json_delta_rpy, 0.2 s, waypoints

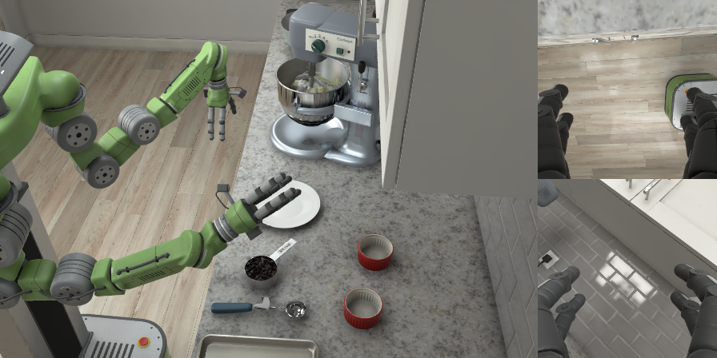R 695 -47 308, 79 40 46, -4 -73 69, 105, tips 18 -61 147, 18 60 147, -18 60 147, -18 -60 147. L 416 551 32, 3 1 -100, -9 -100 -2, 126, tips 18 74 147, 18 -74 147, -18 -74 147, -18 74 147. Camera 793 -962 1136, -11 74 -66, 99 12 -3

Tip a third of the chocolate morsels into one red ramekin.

{"right": {"position": {"x": -17.3, "y": 58.1, "z": -20.0}, "rotation": {"roll": -22.1, "pitch": 1.3, "yaw": 17.9}, "thumb": {"thumb_x": 0.0, "thumb_y": -0.1, "thumb_z": -0.4}, "index": {"index_x": 0.0, "index_y": 0.3, "index_z": 0.3}, "middle": {"middle_x": 0.0, "middle_y": 0.3, "middle_z": 0.3}, "ring": {"ring_x": 0.0, "ring_y": -0.4, "ring_z": 0.3}}, "left": {"position": {"x": 0.6, "y": -0.7, "z": -0.3}, "rotation": {"roll": -0.2, "pitch": 0.2, "yaw": -0.5}}}
